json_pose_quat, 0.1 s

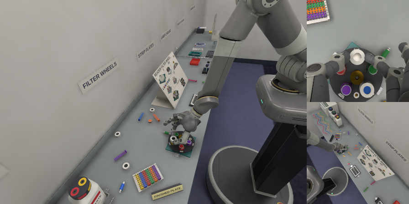R 544 245 73, 50 24 -83, 47 -88 2, 30, tips 0 -29 176, 30 95 176, 0 25 178, -30 107 171. Camera 431 757 744, 30 -72 -62, -95 -31 -9
{"arm": {"position": [0.544, 0.245, 0.073], "rotation": [0.059, -0.928, -0.234, -0.285], "gripper": 0.030, "thumb": [0.000, -0.029, 0.176], "index": [0.030, 0.095, 0.176], "middle": [0.000, 0.025, 0.178], "ring": [-0.030, 0.107, 0.171]}}

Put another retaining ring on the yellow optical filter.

{"arm": {"position": [0.544, 0.244, 0.074], "rotation": [0.058, -0.928, -0.234, -0.285], "gripper": 0.016, "thumb": [0.000, -0.025, 0.175], "index": [0.030, 0.098, 0.175], "middle": [0.000, 0.018, 0.176], "ring": [-0.030, 0.110, 0.169]}}
